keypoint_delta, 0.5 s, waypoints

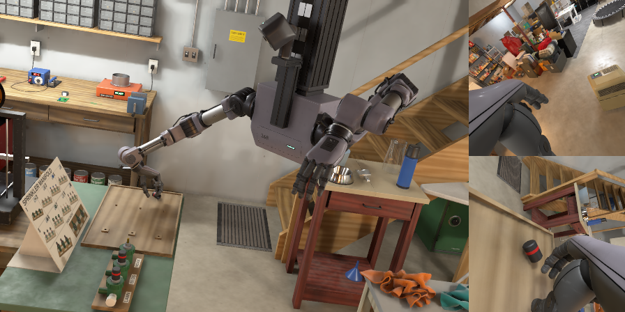R -211 1091 2207, 37 84 -40, 70 3 71, 40, tips 15 19 124, 23 74 125, 5 75 125, -11 40 66, -27 37 59. L 280 513 1209, 0 100 0, 63 0 77, 96, tips 15 12 123, 26 -105 124, 5 -106 125, -16 -106 122, -40 -102 103. Base. Camera 1148, 6 36 93, 99 -16 0

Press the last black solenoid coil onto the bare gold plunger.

R506498560503503508497500500t500499500i500500500m500500500r500500500l500500499 L500500500 B500500500
